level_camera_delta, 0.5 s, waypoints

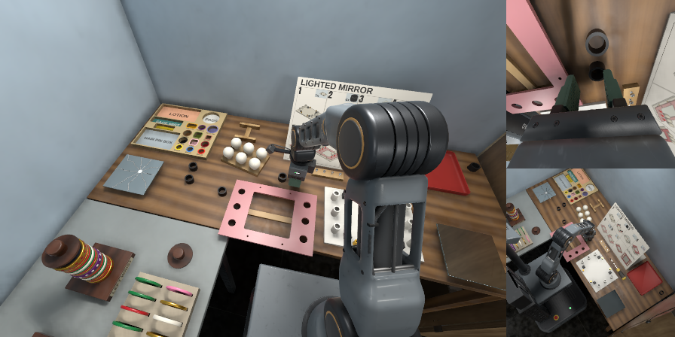R 146 631 448, 0 100 -1, 28 1 96, 41. Base. Head 11 52. Camera 1463, 0 79 61, 100 0 0

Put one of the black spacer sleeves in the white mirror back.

R505533511501499500500 B500500500
